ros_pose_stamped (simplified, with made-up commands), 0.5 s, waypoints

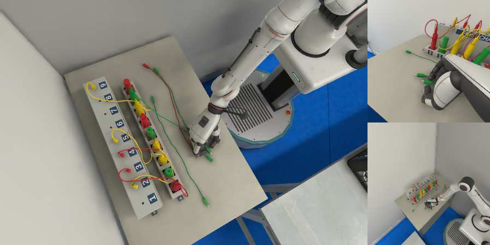R 620 199 -2, -6 44 -89, 98 17 2, 8, tips 25 46 154, 25 88 157, 9 62 105, -14 57 94, -30 56 84. Base. Camera 849 273 891, -20 -25 -95, -89 45 7
pose: {position: {x: 0.6202, y: 0.1992, z: -0.0016}, orientation: {x: -0.624, y: -0.747, z: -0.155, w: 0.171}}
gripper: {position: 0.0077}
thumb: {thumb_x: 0.0247, thumb_y: 0.0458, thumb_z: 0.1543}
index: {index_x: 0.0249, index_y: 0.0878, index_z: 0.1565}
middle: {middle_x: 0.0086, middle_y: 0.0616, middle_z: 0.1048}
ring: {ring_x: -0.0138, ring_y: 0.0568, ring_z: 0.0938}
little: {little_x: -0.0303, little_y: 0.0555, little_z: 0.0842}
base: {forward: 0.0000, left: 0.0000, turn_left: 0.000}

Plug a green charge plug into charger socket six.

pose: {position: {x: 0.6201, y: 0.1995, z: -0.0024}, orientation: {x: -0.624, y: -0.747, z: -0.155, w: 0.171}}
gripper: {position: 0.0001}
thumb: {thumb_x: 0.0246, thumb_y: 0.0514, thumb_z: 0.1542}
index: {index_x: 0.0259, index_y: 0.0780, index_z: 0.1568}
middle: {middle_x: 0.0083, middle_y: 0.0615, middle_z: 0.1058}
ring: {ring_x: -0.0139, ring_y: 0.0567, ring_z: 0.0940}
little: {little_x: -0.0300, little_y: 0.0556, little_z: 0.0842}
base: {forward: 0.0000, left: -0.0001, turn_left: 0.000}
